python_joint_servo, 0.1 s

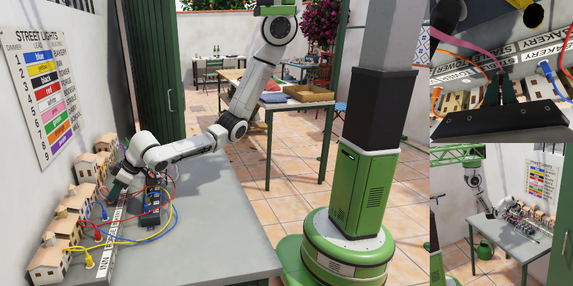R joints 14 21 -51 79 -10 -66 47, 930 106 61, 59 -7 -80, 11 99 0, 11. Torso joints 591. Base. Camera 680 930 562, -12 -92 -38, -99 14 -3
arm.servo_j([0.248, 0.371, -0.881, 1.370, -0.170, -1.144, 0.816])
arm.gripper.move(0.011)
torso.move(0.591)
base.move(0.000, 0.000, 0.000)

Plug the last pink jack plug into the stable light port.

arm.servo_j([0.264, 0.376, -0.911, 1.343, -0.154, -1.127, 0.831])
arm.gripper.move(0.000)
